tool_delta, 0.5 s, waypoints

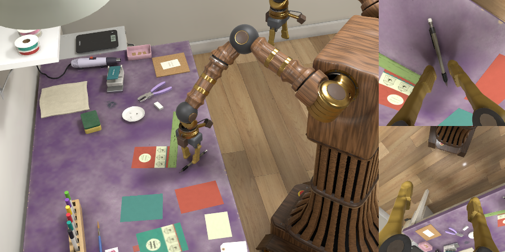R 247 1088 1615, 1 100 0, -59 1 -81, 100. L -91 1320 1280, 0 100 0, 76 0 -65, 24. Camera 1360, -5 67 74, 100 7 0

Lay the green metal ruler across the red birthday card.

R500500500 L585376487500499454496
